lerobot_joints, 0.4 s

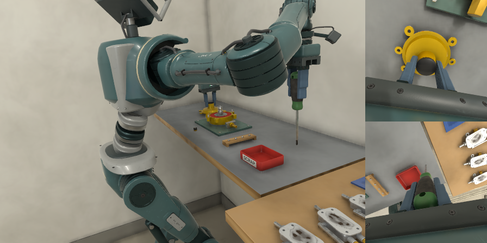R joints 109 90 -87 118 -79 111 -131, 320 -418 229, -2 -1 -100, -32 -95 2, 32. L joints 85 53 -94 91 87 -82 -57, 499 293 56, 0 0 -100, -99 10 0, 37. Torso joints 401. Base. Camera -234 -866 380, 41 87 -29, 88 -45 -11
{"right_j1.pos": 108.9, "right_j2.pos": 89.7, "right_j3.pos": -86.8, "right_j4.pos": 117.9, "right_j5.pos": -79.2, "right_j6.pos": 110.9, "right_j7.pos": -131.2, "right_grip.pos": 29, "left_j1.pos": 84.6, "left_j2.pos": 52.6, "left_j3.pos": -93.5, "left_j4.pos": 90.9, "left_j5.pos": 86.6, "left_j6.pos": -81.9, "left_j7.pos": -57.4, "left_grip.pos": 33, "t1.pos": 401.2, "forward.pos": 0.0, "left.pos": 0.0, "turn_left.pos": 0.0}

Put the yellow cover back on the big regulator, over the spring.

{"right_j1.pos": 109.0, "right_j2.pos": 89.7, "right_j3.pos": -86.8, "right_j4.pos": 117.8, "right_j5.pos": -79.2, "right_j6.pos": 111.0, "right_j7.pos": -131.3, "right_grip.pos": 0, "left_j1.pos": 91.0, "left_j2.pos": 51.4, "left_j3.pos": -91.5, "left_j4.pos": 96.3, "left_j5.pos": 90.6, "left_j6.pos": -88.9, "left_j7.pos": -51.1, "left_grip.pos": 1, "t1.pos": 400.8, "forward.pos": -0.1, "left.pos": 0.0, "turn_left.pos": 0.0}
